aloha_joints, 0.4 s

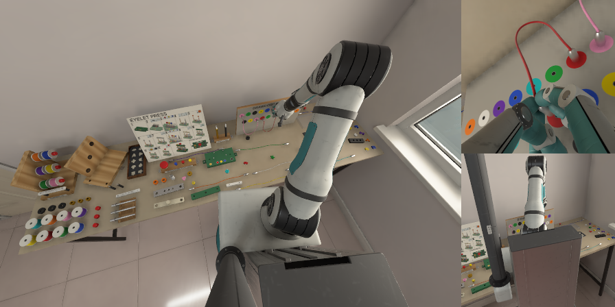R joints 21 35 108 46 20 -73, 650 -159 200, 44 9 -89, 88 16 45, 29, tips 0 28 100, 7 -1 144, 12 15 147, -12 15 145, -7 -1 144. Torso joints 789. Base. Camera 8 180 917, 48 -4 -88, -8 -100 0
[0.364, 0.611, 1.879, 0.798, 0.342, -1.267, 0.18, 0.000, 0.028, 0.100, 0.007, -0.001, 0.144, 0.012, 0.015, 0.147, -0.012, 0.015, 0.145, -0.007, -0.001, 0.144, 0.789, 0.000, 0.000, 0.000]

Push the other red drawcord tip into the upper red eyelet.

[0.349, 0.620, 1.859, 0.746, 0.335, -1.199, 0.09, 0.000, 0.028, 0.101, -0.010, 0.003, 0.131, 0.007, 0.012, 0.145, -0.007, 0.013, 0.143, 0.012, 0.000, 0.130, 0.789, 0.000, 0.000, 0.000]
